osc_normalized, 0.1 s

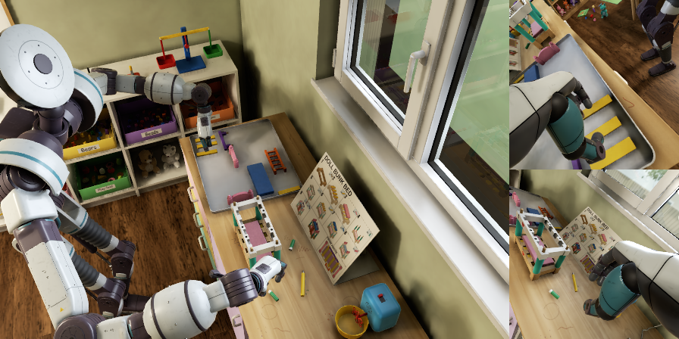R 777 -334 275, 8 13 -99, 56 81 15, 40, tips 22 28 153, 33 88 154, 9 88 154. L 426 564 45, -6 23 -97, -27 93 23, 35, tips 23 -20 140, 23 -96 142, 8 -55 93. Base. Camera 843 -1106 1564, -8 70 -71, 100 6 -5

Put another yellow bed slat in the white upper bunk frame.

[0.000, 0.000, 0.000, 0.000, 0.000, 0.000, 0.33, 0.000, 0.000, 0.000, 0.000, 0.000, 0.000, 0.000, 0.000, 0.000, 0.001, -0.003, -0.036, 0.000, 0.000, 0.000, 0.40, 0.000, 0.000, 0.000, 0.000, 0.000, 0.000, 0.000, 0.000, 0.000, 0.000, 0.000, 0.000]
